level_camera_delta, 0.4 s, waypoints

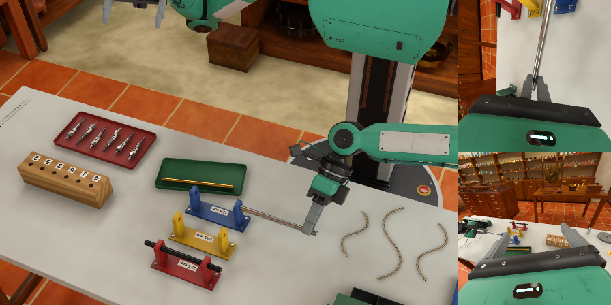R -273 750 1132, -11 21 -97, -99 -10 9, 110. L 101 1025 730, -41 75 -52, 32 65 69, 11. Camera 1089, -5 73 68, 100 7 0

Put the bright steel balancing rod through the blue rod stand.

R500500500500500500500 L418500538500500500489
